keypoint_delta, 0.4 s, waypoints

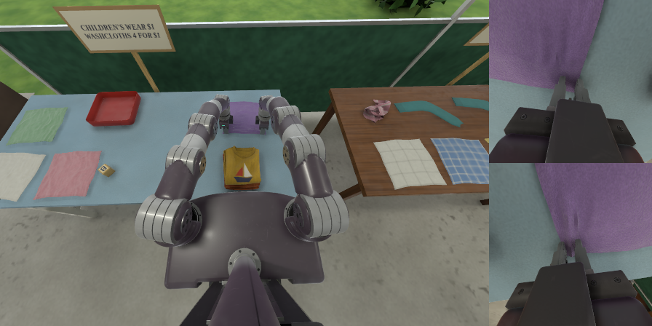R 106 833 600, 0 100 1, 4 -1 100, 19. L -109 833 606, 0 100 0, -4 0 -100, 20. Base. Camera 846, 0 91 42, 100 0 0

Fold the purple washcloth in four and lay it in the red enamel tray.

R500501501500501506500501497 L500502499500500506500500494 B500500500
